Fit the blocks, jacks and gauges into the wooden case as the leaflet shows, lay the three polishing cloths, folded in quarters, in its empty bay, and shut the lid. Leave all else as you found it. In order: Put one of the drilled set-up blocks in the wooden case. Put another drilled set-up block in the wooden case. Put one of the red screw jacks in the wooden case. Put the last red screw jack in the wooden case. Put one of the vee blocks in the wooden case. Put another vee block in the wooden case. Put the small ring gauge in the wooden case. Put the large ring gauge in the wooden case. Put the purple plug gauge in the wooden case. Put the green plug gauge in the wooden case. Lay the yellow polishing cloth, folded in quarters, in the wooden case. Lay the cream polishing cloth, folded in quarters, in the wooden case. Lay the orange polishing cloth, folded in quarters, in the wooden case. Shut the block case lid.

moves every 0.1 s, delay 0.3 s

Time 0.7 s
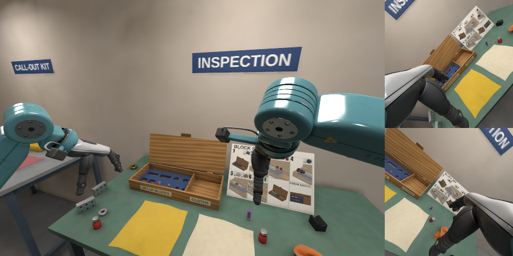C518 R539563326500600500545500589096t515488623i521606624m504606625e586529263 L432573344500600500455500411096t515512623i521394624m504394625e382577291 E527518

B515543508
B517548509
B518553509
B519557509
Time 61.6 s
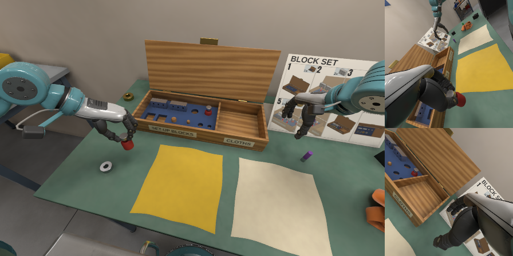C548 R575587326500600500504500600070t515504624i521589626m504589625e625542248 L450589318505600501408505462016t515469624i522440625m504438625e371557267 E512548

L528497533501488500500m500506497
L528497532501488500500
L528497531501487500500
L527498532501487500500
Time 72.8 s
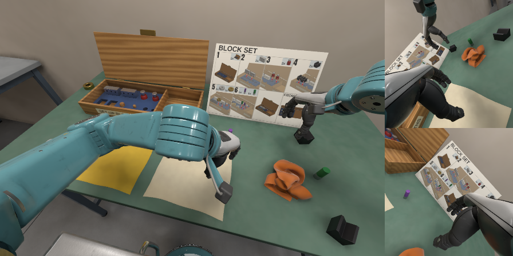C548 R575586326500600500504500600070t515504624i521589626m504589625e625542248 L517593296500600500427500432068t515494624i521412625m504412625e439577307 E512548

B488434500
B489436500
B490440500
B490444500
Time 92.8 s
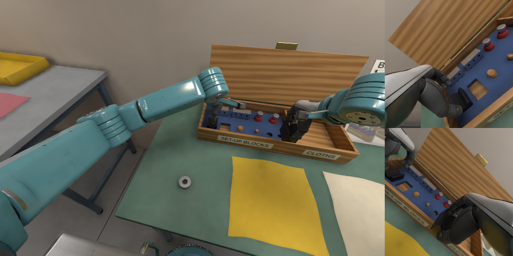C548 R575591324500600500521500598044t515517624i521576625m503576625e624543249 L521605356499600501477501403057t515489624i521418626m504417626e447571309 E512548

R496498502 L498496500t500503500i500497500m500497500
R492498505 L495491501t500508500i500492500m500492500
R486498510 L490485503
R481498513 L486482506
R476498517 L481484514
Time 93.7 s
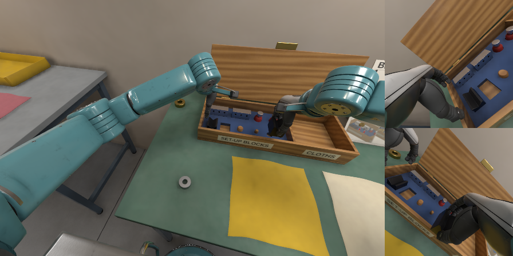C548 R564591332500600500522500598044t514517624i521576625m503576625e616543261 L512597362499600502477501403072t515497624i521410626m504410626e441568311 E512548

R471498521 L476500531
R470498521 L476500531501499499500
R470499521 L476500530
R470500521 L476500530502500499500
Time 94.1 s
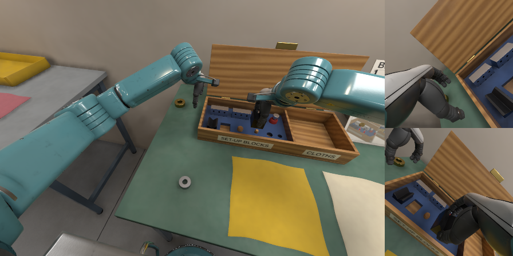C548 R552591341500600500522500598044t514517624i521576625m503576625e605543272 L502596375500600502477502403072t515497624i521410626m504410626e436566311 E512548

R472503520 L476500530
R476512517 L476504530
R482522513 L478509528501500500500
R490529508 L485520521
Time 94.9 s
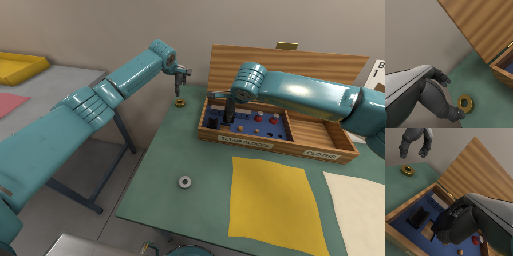C548 R534604354500600500522500598044t514517624i521576625m503576625e586550283 L485604398501600505478505403072t515497624i521410626m504410626e438564312 E512548

R500508500 L499511500
hold
R500499499 L500501499
hold
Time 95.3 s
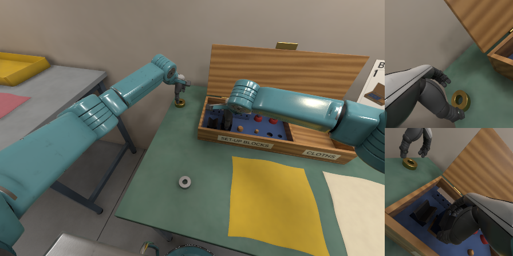C548 R534612354500600500522500598044t514517624i521576625m503576625e585554283 L484612398501600505479505402072t515497624i521410626m504410626e439567311 E512548

R500498500500501500500
hold
hold
hold
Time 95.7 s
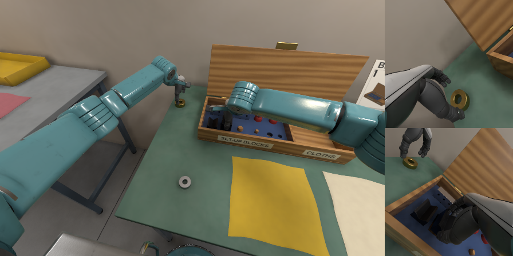C548 R534612354500600500522500598044t514517624i521576625m503576625e585554283 L484613398501600505479506402072t515497624i521410626m504410626e438567311 E512548

R500499500500499500500
R499500500
R499502500499499501500
R499503500
R500504500
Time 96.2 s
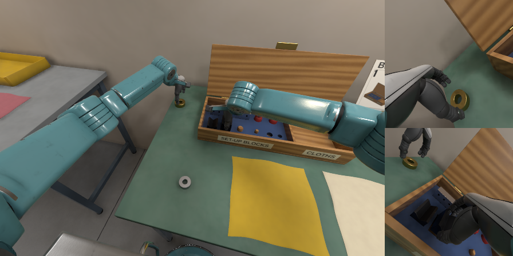C548 R534613354500600500522500598044t514517624i521576625m503576625e585554283 L484613398501600505479506402072t515497624i521410626m504410626e438567311 E512548

R500504499
R500504499
R500504499
R500504500
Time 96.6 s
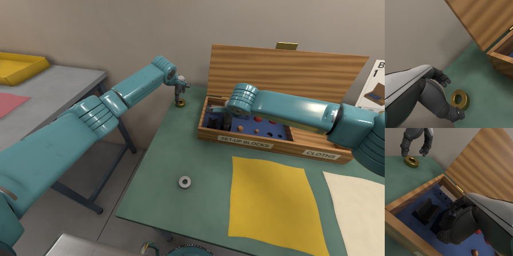C548 R534615354499600499521501598044t514517624i521576625m503576625e585555283 L484613398501600505479506402072t515497624i521410626m504410626e438567311 E512548

R499504500
R499502500
R500501499
hold
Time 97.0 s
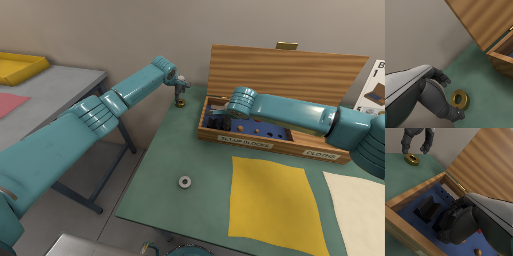C548 R534617354499600499521501598044t514517624i521575625m503576625e585556283 L484613398501600505479506402072t515497624i521410626m504410626e438567311 E512548

hold
R500498500500500500500
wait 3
R500501500t500516497i500489498m500494499
R500502500t500503500i500498500m500499500
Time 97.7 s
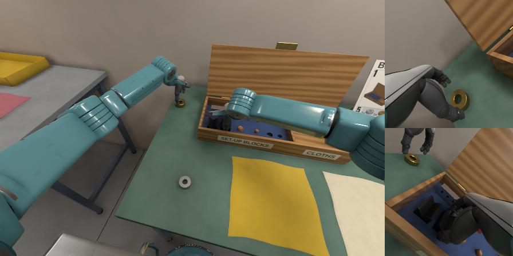C548 R534617354499600500521500598044t514516624i521575625m503576625e585556283 L484613398501600505479506402072t515497624i521410626m504410626e439567311 E512548

R500503499t500499500i500501500m500501500
Rt500499500i500502500m500502500
Rt500499500i500502500m500503500
Rt500498500i500503500m500503500
Rt501495500i500506500m500506500
Ri500507500m501507500
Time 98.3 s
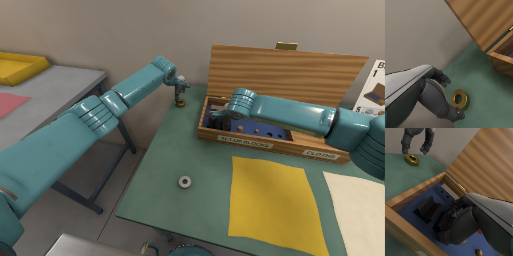C548 R534617354499600500521500598049t514514624i521577625m503578625e585556283 L484613398501600506479506402072t515497624i521410626m504410626e439567311 E512548

R500503500499500500500i500507500m501506500
Rt501497500m501505501
Rt501499500i501504500
R500502499t500501500
R500501499t500502500i501500500
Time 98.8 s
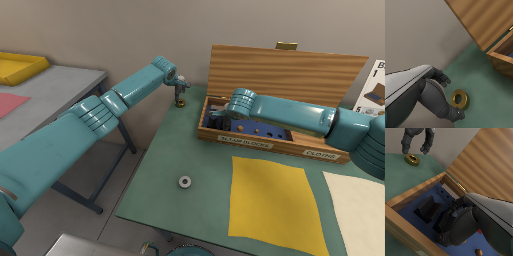C548 R533618354499600500521500598059t515510624i521583625m504584625e585556283 L484613398501600506479506402072t515497624i521410626m504410626e439567311 E512548

R500499499i500497500m501502501
R500494500
R500486500i499497500m500500501
R500478500m499497500
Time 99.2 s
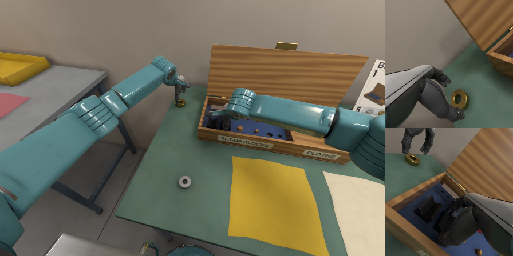C548 R533617354499600500521500598060t515510624i522586625m504585625e585556283 L484613398501600505479506402072t515497624i521410626m504410626e439567311 E512548

R501471500i500499500
R500471500m500497499
R500484500
hold
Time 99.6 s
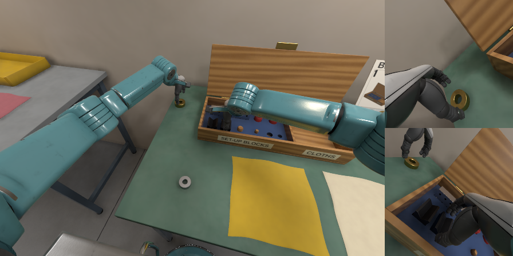C548 R533610354499600500521501598058t515511624i521583625m504584626e586552283 L484613398501600505479506402072t515497624i521410626m504410626e439567311 E512548

R500500500
hold
R499499499500499500500t500499500i500501500m500501500
R498496496500498500500
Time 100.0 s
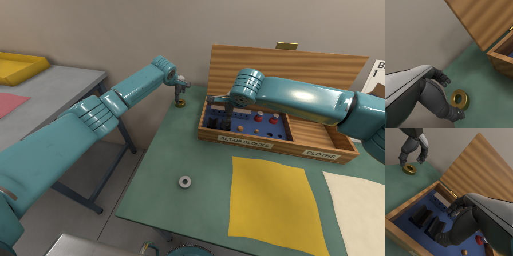C548 R533604354499600499521501598057t515511624i521582625m504582625e586549283 L484613398501600505479506402072t515497624i521410626m504410626e439567311 E512548

R496493492500497500500 L500501500499500500500
R492489486500495500500 L500502500
R487487480500492500500 L500502501499500500500
R482490474500489500500 L500502501499501500500
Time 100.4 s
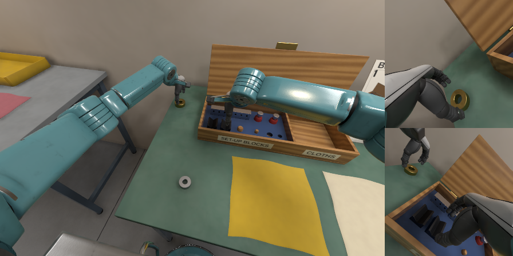C548 R532603352499600499518501598058t515510624i521583625m504583625e587549283 L484613398501600505479505402072t515497624i521410626m504410626e439567311 E512548

R479495469500487499500 L501502500499501500500
R477499467500486499500 L500504500499500500500
R477502467500486500500 L500504500499500500500
R477503468500486500500 L500504500499500500500
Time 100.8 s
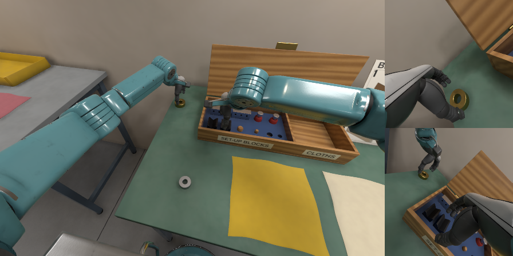C548 R525599341500600500503500600058t515510624i521583625m504583625e590546282 L484614398501600503478503403072t515497624i521410626m504410626e440567311 E512548

R477503467500486500500 L500504501499500500500
R476503467500486500500 L500504501
R476503467500486500500 L500504500
R476503468500486500500 L500505499
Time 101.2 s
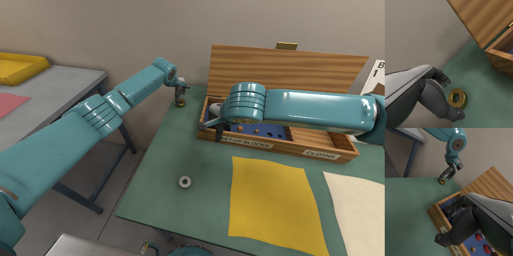C548 R516600327500600501483499598058t515510624i521583625m504583625e591547282 L484616398501600502478502403072t515497624i521410626m504410626e442567311 E512548

R477505468500486500500 L500505500
R477508468500485500500 L500504500
R478511468500486501500 L500504500
R479515469500487501500 L500504500
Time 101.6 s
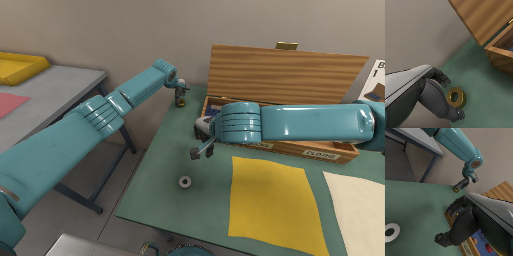C548 R505601314500600501463499593058t515510624i521583625m504583625e588548283 L484618398501600502478502402072t515497624i521410626m504410626e442567311 E512548

R481520472500488500500 L500504500
R484526477500489500500 L500504500
R488529483500492500500 L500504500
R494528491499496500500 L500503500
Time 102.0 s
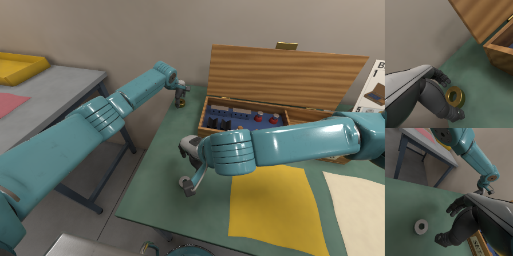C548 R496608301499600502445498584058t515510624i521583625m504583625e584552284 L484619398501600502478502403072t515497624i521410626m504410626e443568311 E512548

R499523497 L500502500
R500516500 L500502500
R500509500
hold
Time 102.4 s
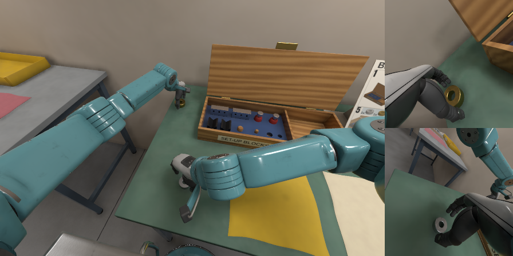C548 R493619296500600501439499579058t515510624i521583625m504583625e581560284 L484620398501600502478502403072t515497624i521410626m504410626e443568311 E512548

R501501500
hold
hold
hold
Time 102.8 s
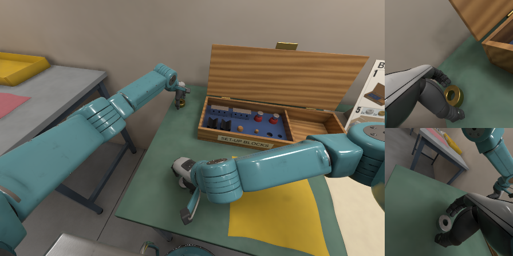C548 R493621296499600501439499579058t515510624i521583625m504583625e581561283 L484621398501600502478502403072t515497624i521410626m504410626e443568310 E512548

hold
L500500501
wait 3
R499501500 L500501500
R499502500
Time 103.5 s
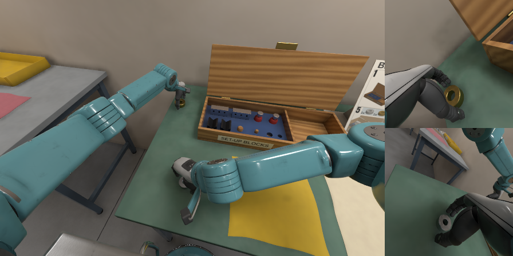C548 R493621296499600501439499579058t515510624i521583625m504583625e581561283 L484621399501600502478502403072t515497624i521410626m504410626e443568311 E512548

R499503500 L500503499
R499503501501499501500 L500504499
L500503499500499501500
R500502500500500500500 L500502500
R500501500
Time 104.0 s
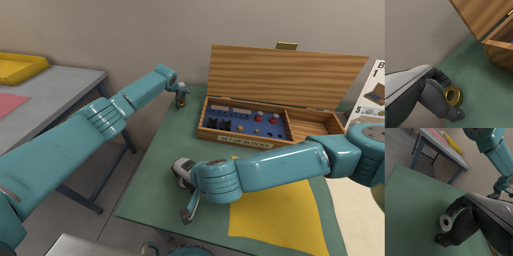C548 R493622296499600502439498579058t515510624i521583625m504583625e581562283 L484622398501600502478502403072t515497624i521410626m504410626e443568310 E512548

hold
hold
Rt500506500i500494500m500494500 Lt500494500i500504500m500505500
Rt500511500i500488500m500489500 Lt500489500i500509500m500511500
Rt500512500i500488500m500488500 Lt500488500i500510500m500512500
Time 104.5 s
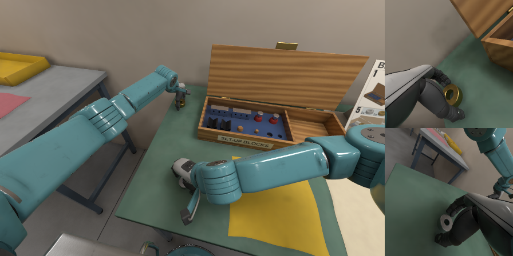C548 R493623296499600502439498579058t515510624i521583625m504583625e581562283 L484622398500600502479502402072t515497624i521410626m504410626e444568310 E512548

Rt500511500i500490500m500490500 Lt500489500i500510500m500511500
Rt500503500i500495500m500495500 Lt500497500i500504500m500506500
Rt500502499i500498499m500499499 Lt500503500i500505500m500500499
Rt501512497i499492498m500496498 Lt500492499i500505499m501504499
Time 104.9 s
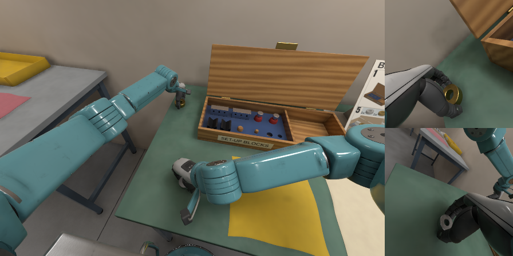C548 R493623296499600502439498579035t515521625i521571625m504571626e581562283 L484622398500600502479502402050t515485625i521420626m504421626e444568310 E512548

Rt502523494i499487497m500494498 Lt501481497i500511498m501507498
Rt502525493i499485496m500492498 Lt502472494i499515497m500509498
Rt502525493i499483496m500490498 Lt502474494m500509498
Ri499483495m500490497 Lt502473494i499517497m500512498
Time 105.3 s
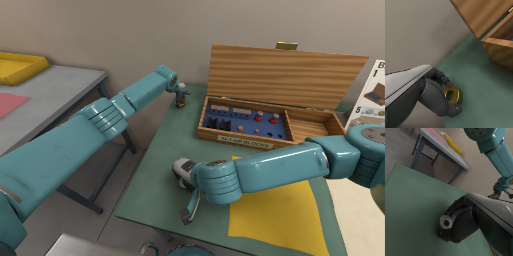C548 R493623296499600502439498579033t516522624i521570625m504570625e581562283 L484622398500600502479502402047t515485624i521424625m504422625e444568310 E512548

Lt502474494
Rt501525493 Lt501476495i500516497m501511498
Lt501478495i499514497m501510497
Lt501481497i499511498m500508498
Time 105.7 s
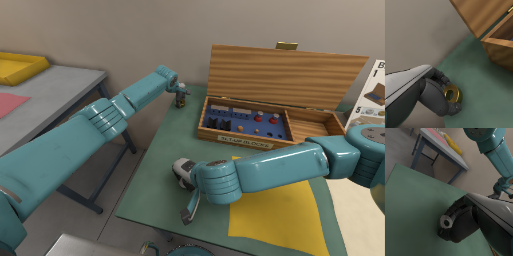C548 R493623296499600502439498579032t516523624i521569625m504569625e581562283 L484622398500600502479502402045t515484624i521424626m504423626e444568310 E512548

Lt501483497i499510498
Rt501524493i500485496m501492497 Lt501484497i500509498m500507498
hold
Lt500485498
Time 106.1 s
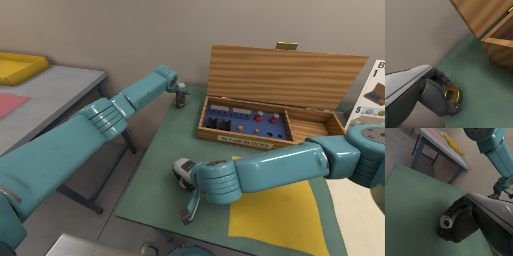C548 R493623296499600502439498579032t515522624i521569625m504569625e581562283 L484622398500600502479502402046t515484624i521424625m504423626e444568310 E512548

Lt501481497i499510499
Lt501478496i499512498m501508498
Lt501477496m501509498
Lt501478496
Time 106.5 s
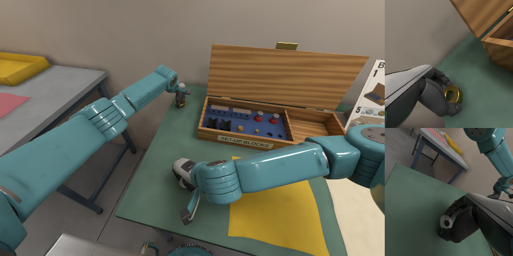C548 R493623296499600502439498579032t515523624i522569625m504570625e581562283 L484622398500600502479502402046t515484624i521424625m504423625e444568310 E512548

R500497500 L500499500t501479496
R500493500 L500497500
R500485500 L500493500t501480496i499511498m500508498
R500478500 L500489500
R500470500 L500486500
R501463500t503523494 L500483500
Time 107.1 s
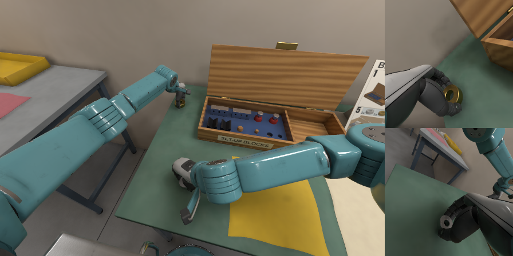C548 R493621296499600501439498579032t515523624i522569625m504570625e581560283 L484622398500600502479501402046t515484624i521424625m504423625e444568310 E512548

R505461503500502500500 L500481500
R512464508500504500500 L500481500
R521473515500507500500 L500483500
R528484520500509500500 L500483500
